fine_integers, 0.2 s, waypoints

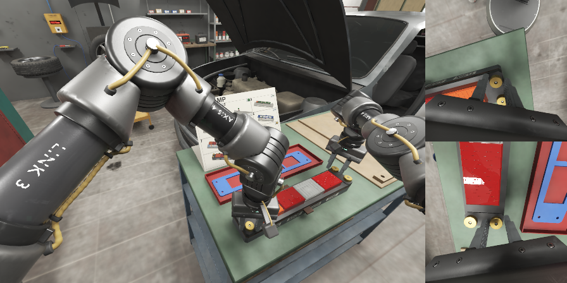R 690 -402 65, -1 0 -100, 68 74 -1, 34. L 418 -61 64, 0 0 -100, -4 100 0, 34. Base. Camera 137 10 557, 80 10 -59, 12 -99 0
68971,-40183,6538,-11376,-29241,67,3370,41820,-6115,6445,-661,31406,-54,3370,0,0,0

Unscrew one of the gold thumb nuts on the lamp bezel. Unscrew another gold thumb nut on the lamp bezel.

68990,-40176,6500,-11333,-29296,38,3370,41833,-6094,6429,-712,31412,-53,3370,-12,0,2
